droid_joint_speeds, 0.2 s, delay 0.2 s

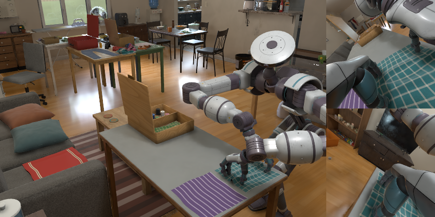R joints 122 8 -94 110 83 -50 2, 468 309 20, 0 1 -100, -21 98 1, 74, tips 21 9 153, 30 103 154, 6 105 154. L joints 125 75 -96 108 117 -58 -56, 652 339 20, 2 0 -100, -20 98 0, 71, tips 21 -12 153, 30 -102 155, 6 -105 154. Torso joints 263. Base. Camera 1440 1294 915, -36 -84 -40, -91 41 -3

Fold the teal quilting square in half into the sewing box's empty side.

[0.00, 0.00, 0.00, 0.00, 0.00, 0.00, 0.00, 0.68, 0.002, 0.029, -0.005, 0.000, -0.027, -0.001, 0.000, -0.020, -0.001, 0.00, 0.00, 0.00, 0.00, 0.00, 0.00, 0.00, 0.69, 0.002, -0.021, -0.005, 0.000, 0.023, -0.005, 0.000, 0.020, -0.005, 0.000, 0.000, 0.000, 0.00]
